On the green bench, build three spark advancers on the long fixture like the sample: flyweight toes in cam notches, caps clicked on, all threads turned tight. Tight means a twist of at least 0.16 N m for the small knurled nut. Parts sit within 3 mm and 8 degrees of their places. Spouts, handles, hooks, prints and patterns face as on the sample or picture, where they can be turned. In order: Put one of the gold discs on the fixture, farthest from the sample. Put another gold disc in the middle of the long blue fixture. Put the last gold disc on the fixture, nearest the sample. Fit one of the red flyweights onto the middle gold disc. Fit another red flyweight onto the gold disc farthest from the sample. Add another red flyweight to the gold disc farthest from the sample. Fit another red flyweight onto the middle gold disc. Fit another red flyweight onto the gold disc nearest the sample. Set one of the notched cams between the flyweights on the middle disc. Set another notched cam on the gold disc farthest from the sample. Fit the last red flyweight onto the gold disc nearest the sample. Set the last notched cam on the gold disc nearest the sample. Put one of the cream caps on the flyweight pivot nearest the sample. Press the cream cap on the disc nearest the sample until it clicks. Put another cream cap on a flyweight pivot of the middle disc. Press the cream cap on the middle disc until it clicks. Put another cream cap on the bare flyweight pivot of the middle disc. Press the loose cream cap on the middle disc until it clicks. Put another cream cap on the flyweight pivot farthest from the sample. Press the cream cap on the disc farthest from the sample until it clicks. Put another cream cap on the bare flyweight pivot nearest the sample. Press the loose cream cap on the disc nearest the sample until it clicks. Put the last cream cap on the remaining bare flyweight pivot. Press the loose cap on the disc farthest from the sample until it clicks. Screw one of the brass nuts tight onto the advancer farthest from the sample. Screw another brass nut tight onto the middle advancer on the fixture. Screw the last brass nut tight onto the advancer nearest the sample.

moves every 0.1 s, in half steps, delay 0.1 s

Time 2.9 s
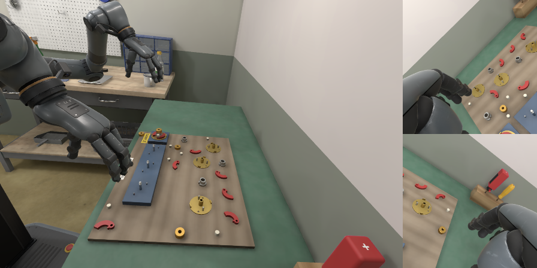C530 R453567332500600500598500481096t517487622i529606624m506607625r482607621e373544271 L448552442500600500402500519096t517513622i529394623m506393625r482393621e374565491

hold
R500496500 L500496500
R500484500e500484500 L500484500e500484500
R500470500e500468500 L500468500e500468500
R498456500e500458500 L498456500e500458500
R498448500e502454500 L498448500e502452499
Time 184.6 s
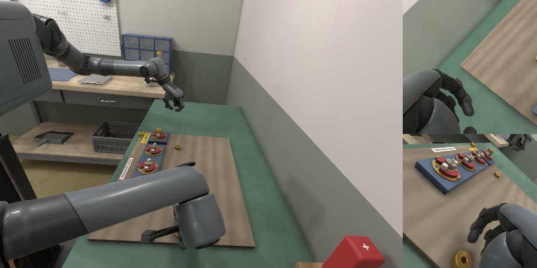C530 R498621331499600503484497599022t517520608i526572609m506544575r487540566e427550275 L476600477500600500403500524005t517469607i525438609m506457574r487460567e364560493

R500520502t500504500i499495500
R498516500i499495500
R500510500t500503500i499495500
R500504500t500503500i499495500
Rt500503500i500499500
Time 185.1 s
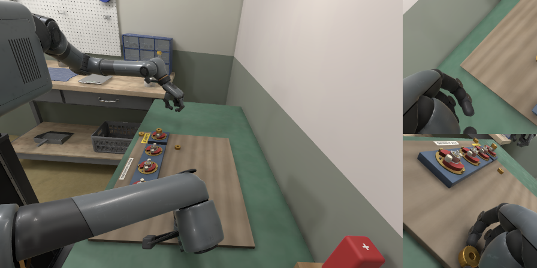C530 R498625332500600502484497599013t517524608i526564609m506544575r487540566e427552277 L476600477500600500403500524005t517469607i525438609m506457574r487460567e364560493

Rt500500499i500498499m500500499
Rt501502498i500496497m500500497r500500498
Rt501503499r500500497
Rt501504499i500495498m500500497
R500498502m500500497r500500497
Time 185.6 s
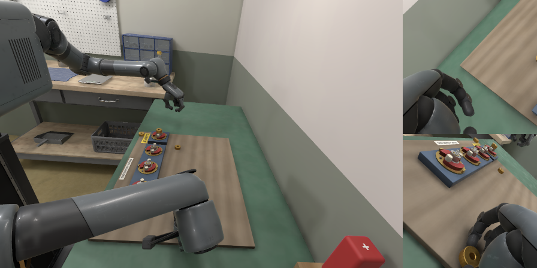C530 R498625332500600502484498599011t517526607i525563608m506544572r487540564e427552276 L476600477500600500403500524005t517469607i525438609m506457574r487460567e364560493

R495490505500494500500t500503499m500500497r500500497
R484482513500486500500m500500497e505484495
R463468534500468500500m500500497r500500497e509484498
R438454557500446500500e513488505
R419442575500428500500m500500497r500501497e521486516
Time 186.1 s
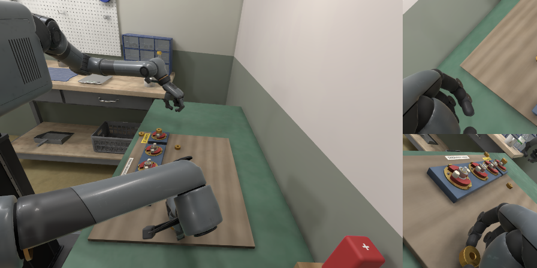C530 R492620337499600502467498594010t517527608i525563609m506544568r487540560e428550276 L476600477500600500403500524005t517469607i525438609m506457574r487460567e364559493

R409440584500418502500e528486528
R406460588498416501500e534496544
R406486586498418501500m500501498r500501499e534508554
R422498571500432502500e528510552
R444498552500450502500
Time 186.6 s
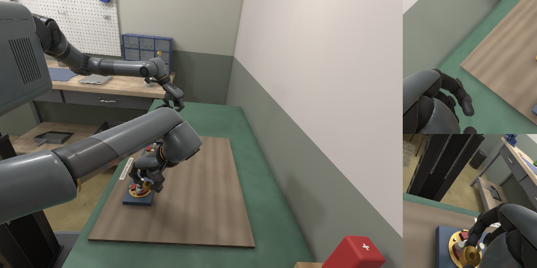C530 R468610360499600500411499546011t517527608i525563609m506544564r487542557e435548284 L476600477500600500403500524005t517469607i525438609m506457574r487460567e364560493

R468502527500472500500
R487504509
R498504501501498502500
hold
R500500500500500500500
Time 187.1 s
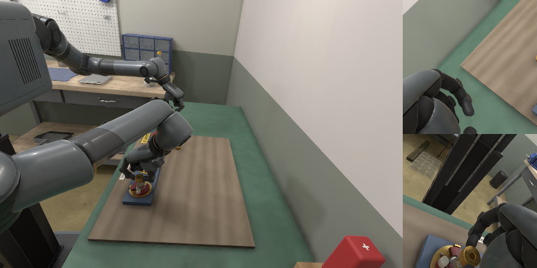C530 R462611365498600500404498529011t517527608i525563609m506545564r487542557e438550291 L476600477500600500403500524005t517469607i525438609m506457574r487460567e364560493

hold
hold
hold
R502504500498500500500
R502508500496500499500
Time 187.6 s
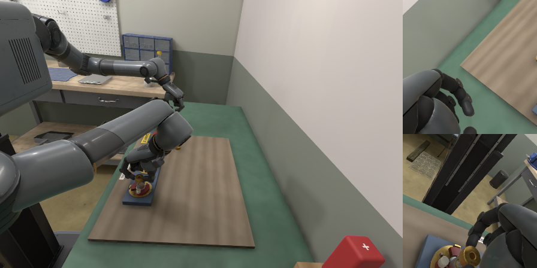C530 R462611365498600500404498529011t517527608i525563609m506545564r487542557e438550291 L476600477500600500403500524005t517469607i525438609m506457574r487460567e364560493

R501510502
R500508502
R498508500
R499508498
R500508500
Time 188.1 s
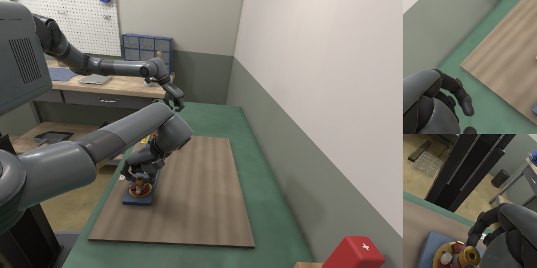C530 R462614365498600499404499529011t517527608i525563609m506545564r487542557e438550292 L476600477500600500403500524005t517469607i525438609m506457574r487460567e364560493

R500506500
hold
hold
R502500500502524500500t501503498i499494498r500501499
R504498499504552501500t501505498i499493498
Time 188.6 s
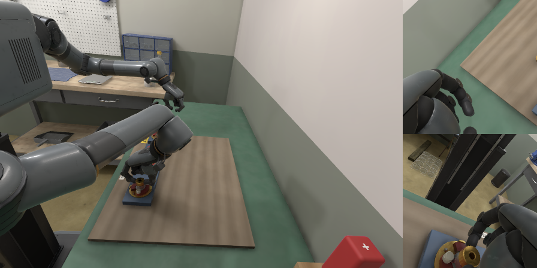C530 R462615365498600499405499532011t517527608i525563609m506545564r487542557e438551292 L476600477500600500403500524005t517469607i525438609m506457574r487460567e364560493

R503498497504582499500i499493497
R503500497502604499500t501503498i499493497e442504419
R503500495502612500500t502504498
R503500495502614500500
R501502494500608500500
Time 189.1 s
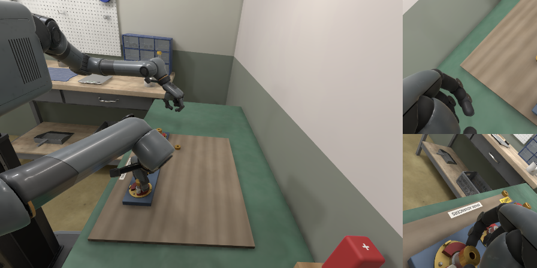C530 R463614365499600502464498593010t517528607i525563609m506545564r486543556e425552275 L476600477500600500403500524005t517469607i525438609m506457574r487460567e364559493

R501500494500602498500
R499500496500588498500
R499500496502570499500
R499500498502542499500
R499500498500516498500
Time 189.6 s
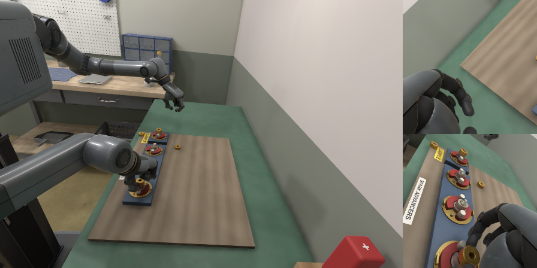C530 R463614364500600503543497590010t517528607i525563609m506545564r486543556e408557265 L476600477500600500403500524005t517469607i525438609m506457574r487460567e364560493

hold
R500500498498500500500
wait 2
Rt501502499i500497499
R500500500500500500500t500499500i500501500
R500498500
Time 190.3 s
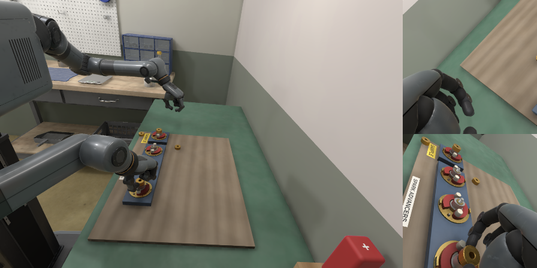C530 R464614364501600503546497589010t517528607i525564609m506545564r486543556e406559265 L476600477500600500403500524005t517469607i525438609m506457574r487460567e364559493

Rt500498500i500501500
R500494500t500497500i500502500
R500490500t500496501i500503500
R499490506498500500500t500498500
R497494514494500500500i500503500m500499505r500498504
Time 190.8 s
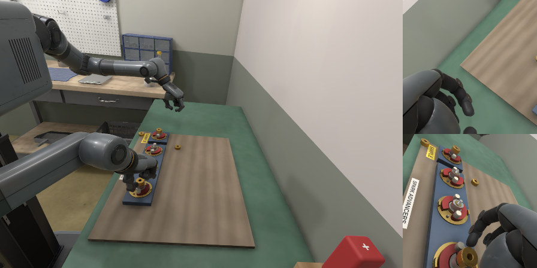C530 R463613364501600503546497589016t517523608i526567610m506545564r486543556e406559265 L476600477500600500403500524005t517469607i525438609m506457574r487460567e364559493

R491498520495490503500i500501499m500500506r500499505
R483502525498476501500m500500506r500499505
R483502533500468500500t502502499m500500505r500499505
R492502541502464500500r500499504
R509502539502464500500t501505497 L500504506
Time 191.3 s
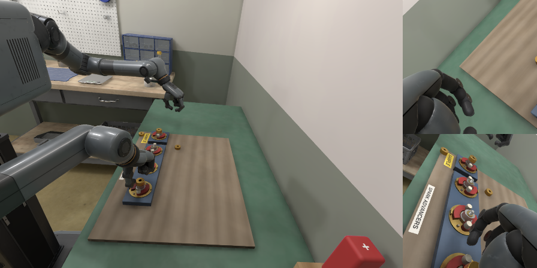C530 R460613369500600500529500596019t518520609i526569609m506544572r487541563e411558268 L476600476501600500403500525005t517469607i525438609m506457574r487460567e364559493

R524502527500466500500 L500504506
R530502505500464500500t498503499
R526504486501464502500t498502500 L503498495
R515504473501466502500
R504504466500466500500t498499501
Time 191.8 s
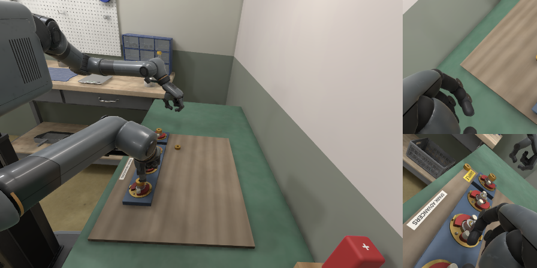C530 R465613373500600500497500600013t518527606i526569609m506544572r487541565e422554273 L476600477500600500403500524005t517469607i525438609m506457574r487460567e363559493

R490504467500466500500t498496502 L500500498
R475502467500466500500t500494503
R463504474500466502500t502493503 L499498498
R452504486499466504500t505494502
R453504507501464502500t506497501
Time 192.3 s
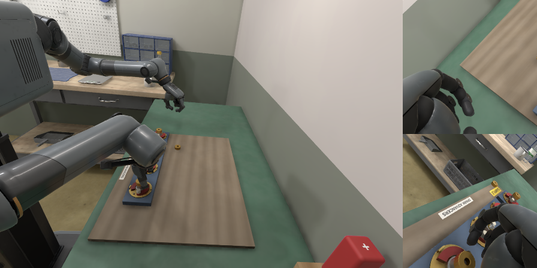C530 R462613366500600500465500594017t513523608i526569609m506544572r487541565e424550272 L476600476500600500403500524005t517469607i525438609m506457574r487460567e364560493

R463502526502464500500t506500500 L497500503
R479502534500466500500
R499502535500466502500t501503499 L500502506
R515502524500464502500t498503499
R526504511500464500500t497502499
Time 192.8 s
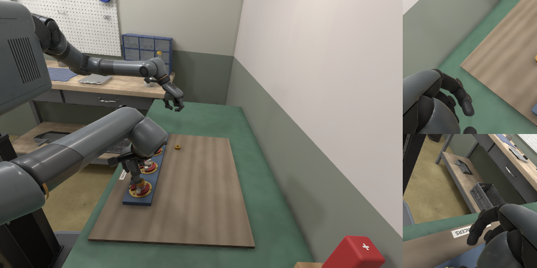C530 R456612371500600500437500578018t523522608i526569609m506544572r487541565e428551278 L476600477501600500403501524005t517469607i525438609m506457574r487460567e364559493

R530506495500464500500t496500500
R528506480502466500500t495498501 L502502499
R516506469501466502500
R505506462500466502500t496496502
R500506469500476500500t497495503 L500498498
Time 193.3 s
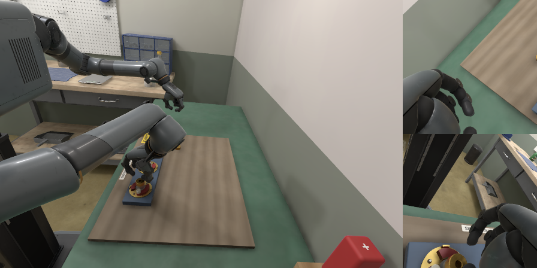C530 R461613368499600501415499553013t517527606i526569609m506544572r487541565e435550286 L476600477500600500403500524005t517469607i525438609m506457574r487460567e364560493

R502506484500490500500t499494503
R502506492t500493503 L502500499
Rt501493503
Rt501493503
R493508488500492502500t502494503
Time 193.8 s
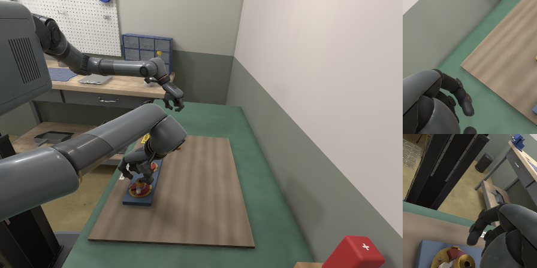C530 R461612365500600501411500546015t515525607i526569609m506544572r487541565e435550286 L476600477501600500403501524005t517469607i525438609m506457574r487460567e364559493

R481508479500478500500t502494503 L500500498
R472508479500472500500
R467508485500472502500t503496502
R469510500499472504500t504498502
R476510515500470502500t504500501
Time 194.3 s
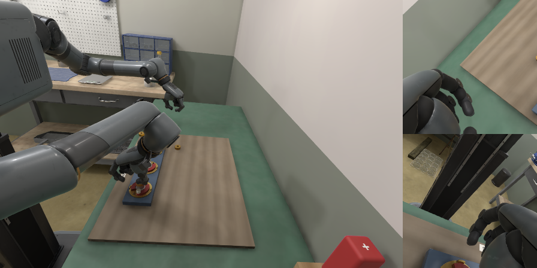C530 R455612363501600500404500527020t516519608i526569609m506544572r487541565e435549285 L476600477500600500403500524005t517469607i525438609m506457574r487460567e364559493

R490510522500470502500t503502500
R506510524499470504500
R518510517500470502500t499502499
R527508507501470502500t497501500 L501500502
R531508491501470502500t496499500e516488527
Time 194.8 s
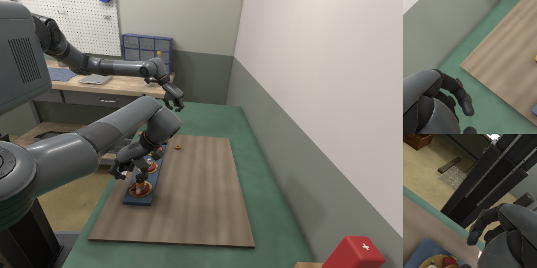C530 R456613367500600500400500499016t521524606i526569609m506544572r487541565e440550295 L476600477500600500403501524005t517469607i525438609m506457574r487460567e364560493

R528506478500472502500t496498501
R526508480500480502500t497495502
R520510493499492504500e510490517
R515512500499498504500t500493503e511486515 L502502499
R508516502499500504500e507490512
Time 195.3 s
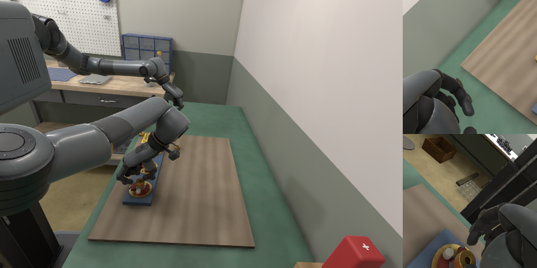C530 R462613365498600500402498481013t516527604i526569609m506544572r487541565e443546299 L475600477501600500403501524005t517469607i525438609m506457574r487460567e364559493

Rt500493503e504496507
R502514499t500492504
Rt499491504
Rt499491504
Rt499489504i500499500m500500502r500500502
Rt500497503i500495500
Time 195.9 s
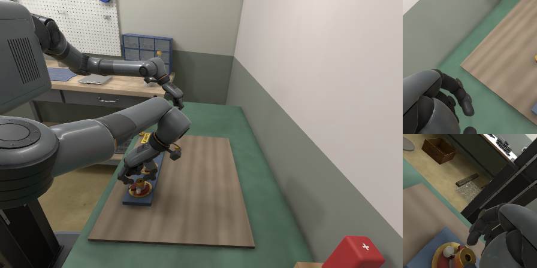C530 R462613365498600500402498481013t518527604i526569609m506544572r487541565e444544301 L475600477501600500403501524005t517469607i525438609m506457574r487460567e364560493

R504514499m500500502
Ri500495500
Rt499498504i499495500
Rt499498504i500501500
Rt499499505i500501500
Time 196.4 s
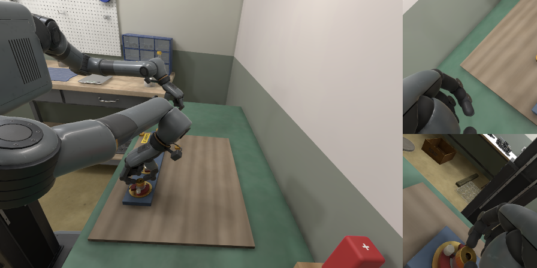C530 R462614365498600499402498481009t518529603i525564609m506544575r487541567e444544301 L476600477500600500403501524005t517469607i525438609m506457574r487460567e364560493

R502514499501516502500t499501504
R502514499501540502500
R501514496500570502500t499501504
R499516496500594502500e468512432
R499516496501606502500e456508419
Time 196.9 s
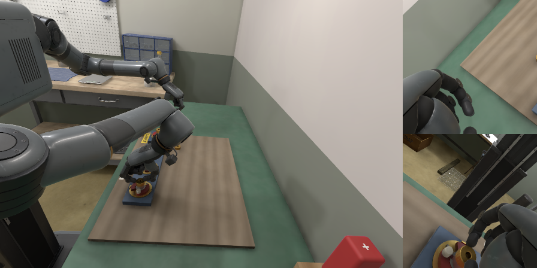C530 R463613365498600500401498510007t518531604i526566610m506544575r487541567e442545295 L476600477500600500403501524005t517469607i525438609m506457574r487460567e364560493

R499516496501610502500
R499516496501612502500
R497516495501612502500
R497518497502606500500t500496503i500498499
R497518497502598500500t501499502i500495498m500500499r500500499
